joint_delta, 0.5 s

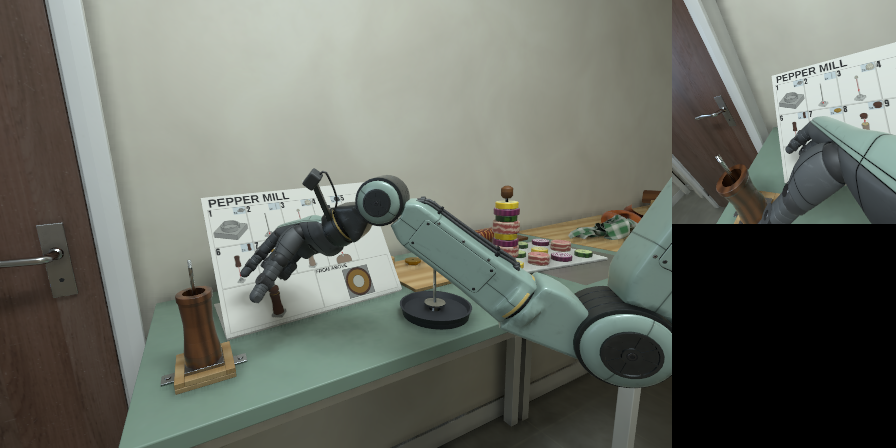R joints -1 18 110 0 -68 64, 755 58 134, 55 55 -63, 71 -70 0, 76, tips 20 -10 148, 20 117 150, 8 52 90, -13 48 79. Torso joints 589. Base. Camera 404 488 325, 40 -90 -19, -92 -39 -6

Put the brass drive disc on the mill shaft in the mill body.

R566501621444346514475t500517501i500483500m500500501r500500499
